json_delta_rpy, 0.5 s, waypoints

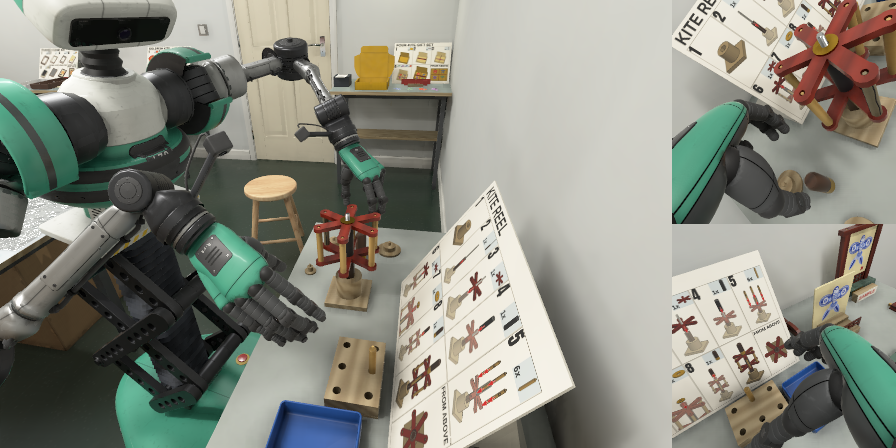R 526 -193 225, 42 51 -75, 77 -64 -1, 96, tips 15 -12 123, 21 106 124, 4 106 125, -13 107 122, -28 104 102. L 493 178 150, 0 -2 -100, -90 44 0, 71, tips 15 -4 124, 24 -90 126, 6 -90 126, -10 -39 65, -21 -39 59. Base. Camera 722 -513 549, -33 79 -52, 93 37 -3

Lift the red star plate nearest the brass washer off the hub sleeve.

{"right": {"position": {"x": 0.0, "y": -0.1, "z": -0.1}, "ring": {"ring_x": 0.0, "ring_y": -0.1, "ring_z": 0.0}}, "left": {"position": {"x": 5.5, "y": -33.6, "z": 69.7}, "rotation": {"roll": 0.1, "pitch": 0.1, "yaw": -18.9}, "grip": 0.79, "thumb": {"thumb_x": 0.1, "thumb_y": 2.0, "thumb_z": -0.1}, "index": {"index_x": 0.0, "index_y": -2.4, "index_z": -0.1}, "middle": {"middle_x": 0.0, "middle_y": -1.7, "middle_z": 0.0}, "ring": {"ring_x": 0.2, "ring_y": -1.4, "ring_z": 1.3}, "little": {"little_x": 0.0, "little_y": 0.1, "little_z": 0.8}}, "base": {"forward": 0.0, "left": 0.1, "turn_left": 0.0}}
